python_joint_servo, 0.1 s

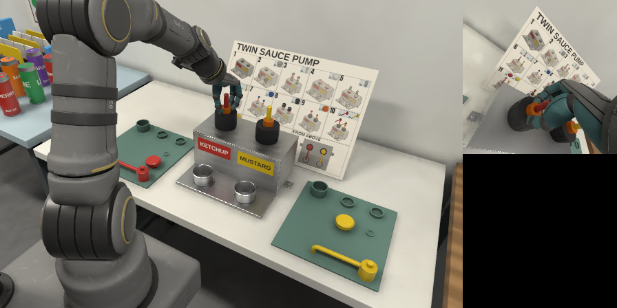R joints -29 18 -18 104 -28 30 54, 548 66 173, 0 0 -100, 94 -34 0, 22, tips 13 20 105, 20 55 105, 6 54 106. Torso joints 534. Base. Camera -136 -322 616, 70 38 -60, 49 -87 2
arm.servo_j([-0.506, 0.313, -0.316, 1.810, -0.495, 0.529, 0.949])
arm.gripper.move(0.022)
arm.move_thumb(0.013, 0.020, 0.105)
arm.move_index(0.020, 0.055, 0.105)
arm.move_middle(0.006, 0.054, 0.106)
torso.move(0.534)
base.move(0.000, 0.000, 0.000)

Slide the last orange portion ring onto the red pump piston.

arm.gripper.move(0.032)
arm.move_thumb(0.013, 0.015, 0.105)
arm.move_index(0.020, 0.061, 0.105)
arm.move_middle(0.006, 0.062, 0.106)
